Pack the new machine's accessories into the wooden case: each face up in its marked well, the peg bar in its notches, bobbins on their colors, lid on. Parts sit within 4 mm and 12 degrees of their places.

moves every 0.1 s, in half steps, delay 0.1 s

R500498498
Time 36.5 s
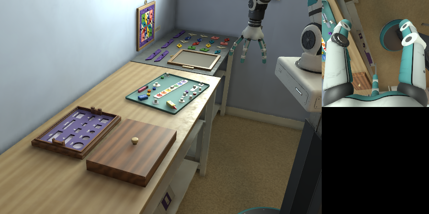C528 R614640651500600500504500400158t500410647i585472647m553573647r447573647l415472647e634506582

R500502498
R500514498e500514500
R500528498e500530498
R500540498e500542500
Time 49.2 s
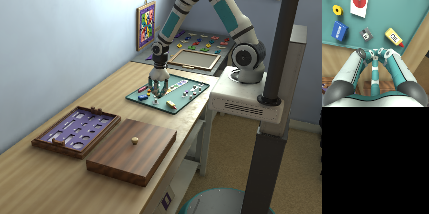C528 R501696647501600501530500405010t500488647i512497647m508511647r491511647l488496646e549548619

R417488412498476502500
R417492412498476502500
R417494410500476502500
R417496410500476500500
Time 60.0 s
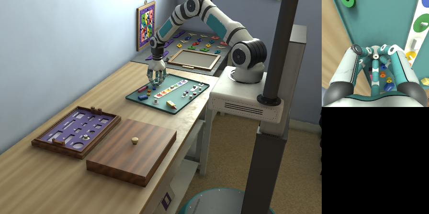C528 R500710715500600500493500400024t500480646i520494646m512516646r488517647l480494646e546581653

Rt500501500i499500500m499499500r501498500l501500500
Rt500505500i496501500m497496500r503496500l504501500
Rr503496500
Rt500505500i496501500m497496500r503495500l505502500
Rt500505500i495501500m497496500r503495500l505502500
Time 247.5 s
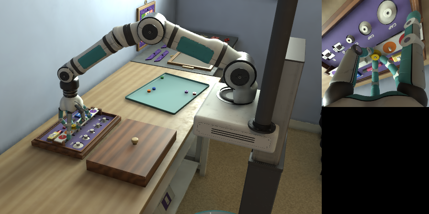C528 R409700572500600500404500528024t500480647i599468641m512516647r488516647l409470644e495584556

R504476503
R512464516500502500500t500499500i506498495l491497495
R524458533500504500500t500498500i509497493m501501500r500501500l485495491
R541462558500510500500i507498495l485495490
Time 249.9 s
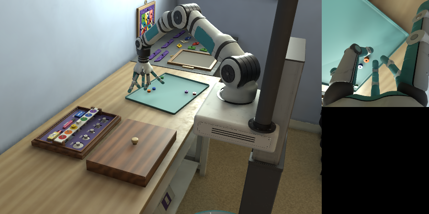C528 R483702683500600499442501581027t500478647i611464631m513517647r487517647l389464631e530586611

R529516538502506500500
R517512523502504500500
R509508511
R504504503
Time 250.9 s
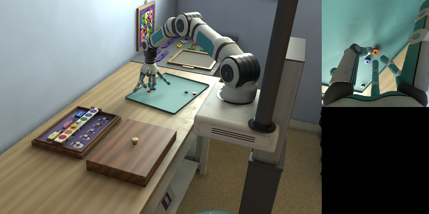C528 R490708694500600500447500585027t500478647i613463629m513517647r487517647l389464631e534595616

R499496494
hold
hold
hold
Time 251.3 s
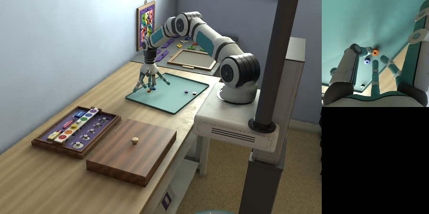C528 R489707693500600500447500585027t500478647i613463629m513517647r487517647l389464631e533595616

R502506498
R503512496
R501516496
R500514498
R500510498
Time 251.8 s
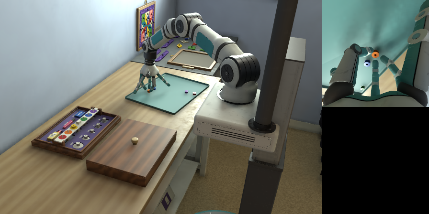C528 R489710693500600500447500585027t500478647i613463629m513517647r487517647l389464631e533596616

R502506498
hold
hold
Rt500502500m499499500r501499500
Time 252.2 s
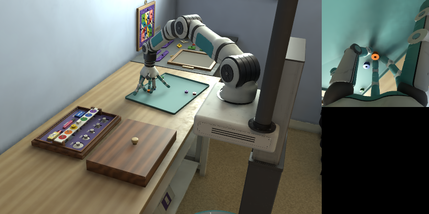C528 R489712693500600500447500585027t500479647i613463629m513517647r488517647l389464631e533598616

Rt500505500m497496500r503496500
R500498498
Rt500505500m497496500r503496500
Rt500505500m497496500r503496500
Rt500501499m499499499r501499499
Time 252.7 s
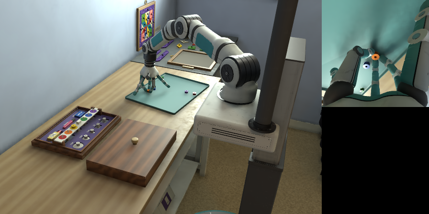C528 R489712693500600500447500585018t500483647i613463629m510514647r490514647l389464631e533598616

Rt500505497i499501501m497496497r503496497l500500499
Rt500509494i496502504m495493495r505493495l503501502
Rt500511494i493502506m494492495r506492495l506502505
Rl505502504
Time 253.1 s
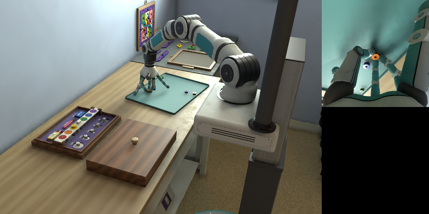C528 R489712693500600500447500585016t500485646i611464631m510513646r491513646l393465635e533598616

Ri494502505l504501503
Ri494502505
Ri494502505l501500500
R501496496
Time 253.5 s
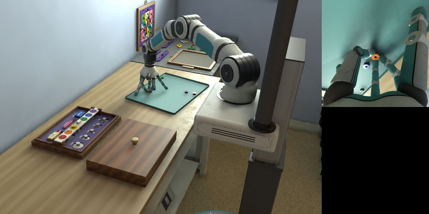C528 R489712693500600500447500585016t500485646i603466637m510513646r491513646l401468640e533598616

R497488492
R492476485
R482468469500498498500
R472466452500494498500
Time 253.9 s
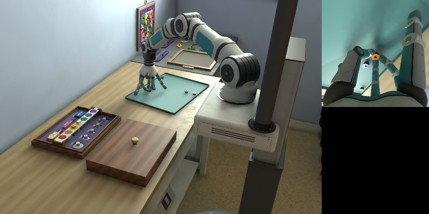C528 R488709691500600500447500585016t500485646i600467640m510513646r491513646l405469643e533595616

R459468432500492500500
R449468418500490500500
R440470405500490500500
R437472399500488500500
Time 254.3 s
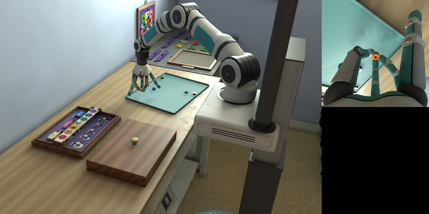C528 R478703676500600501441500581016t500485646i600467640m510513646r491513646l405469643e528584608

R435474396500488500500
R435478396498488500500
R435480396498488500500
R435482396500488502500
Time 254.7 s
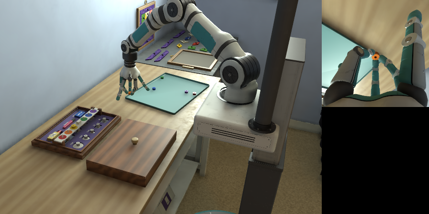C528 R463698653501600501434500575016t500485646i600467640m510513646r491513646l405469643e522574597

R435482396500488502500
R435484396498488500500
R435486398498488500500
R435488396498488500500
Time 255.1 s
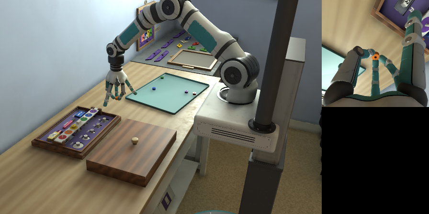C528 R449694630500600501428500569016t500485646i600467640m510513646r491513646l405469643e515569585

R435488396500488502500
R435490396500488502500
R435490396498488500500
R435492398498488500500
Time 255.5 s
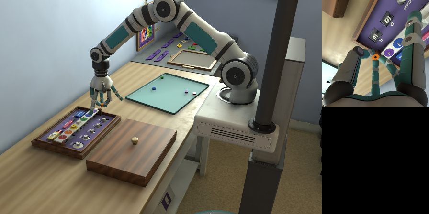C528 R434692607500600501421500562016t500485646i600467640m510513646r491513646l405469643e509568574

R435496398500488502500
R435496396500488502500
R437496399498488500500
R441502403498488500500
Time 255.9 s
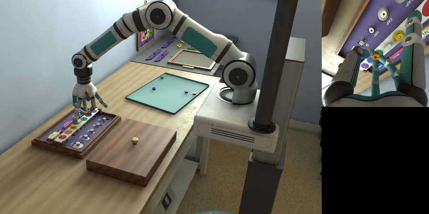C528 R419692584500600501416500555016t500485646i600467640m510513646r491513646l405469643e502572563

R447506414500490502500
R455506429500492502500
R469508447498494502500
R479512463498496502500
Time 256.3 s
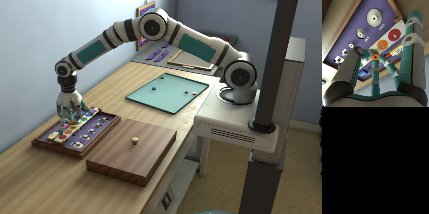C528 R407693566500600501412500548016t500485646i600468640m510513646r491513646l405469643e496580554

R489512480
R495510491
hold
hold
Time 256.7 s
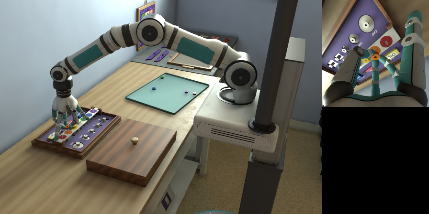C528 R405696562500600500412500547016t500485646i600467640m510513646r491513646l405469643e494584551

R504498501
hold
R502498500
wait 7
R503498505
hold
hold
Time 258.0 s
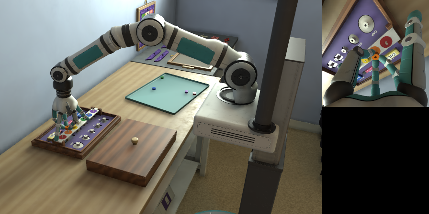C528 R405696562500600500412500547016t500485646i600467640m510513646r491513646l405469643e494584551

hold
R506498501t500509495m493492495
R506502499502498502500
R504508499
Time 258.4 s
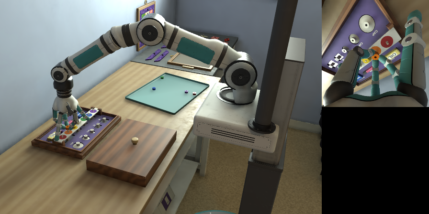C528 R405696563500600500412500547015t500485646i600468640m509513646r491513646l405469643e494584551

R502512500500500502500
R502514502
R504512501
R504506501
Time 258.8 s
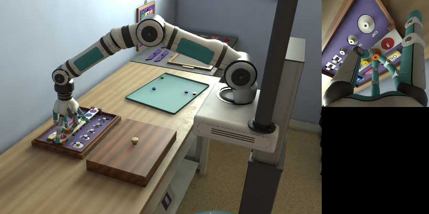C528 R405700562499600500412499547015t500485646i600468640m509513646r491513646l405469643e494585551

hold
hold
Rt500507496m496494496r504494496l496499498
R502498500t500502499m499498499r502498499l499500499
Rt500499500m500501500r500501500l501500500
